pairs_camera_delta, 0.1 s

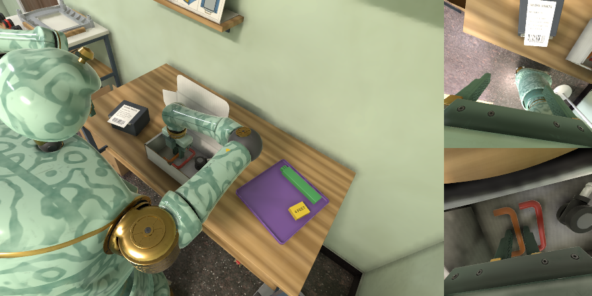R -173 21 950, -10 63 77, 79 52 -32, 23. L -477 -142 792, -11 63 77, 87 44 -24, 110. Base. Camera 779, 11 -63 -77

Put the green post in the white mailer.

R: position x=+0 y=-6 z=-7 | L: rotation rx=+0.1 ry=+0.0 rz=+0.0 | base forward=+0 left=+0 turn_left=+0.0
